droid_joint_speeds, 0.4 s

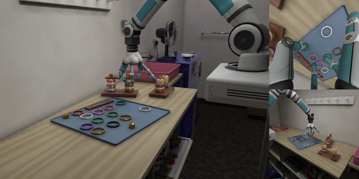R joints 14 34 99 -1 46 -92, 597 -135 154, 0 -2 -100, 19 98 -2, 62, tips 0 -39 141, 113 -37 129, 23 32 140, -23 31 141, -109 -35 133. Torso joints 741. Base. Camera 36 965 443, 43 -86 -27, -89 -45 0

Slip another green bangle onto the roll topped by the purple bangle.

[-0.40, 0.13, -0.04, -0.01, -0.08, 0.33, 0.61, 0.000, 0.000, 0.000, 0.000, 0.000, 0.000, 0.000, 0.000, 0.000, 0.000, 0.000, 0.000, 0.000, 0.000, 0.000, 0.000, 0.000, 0.000, 0.000]
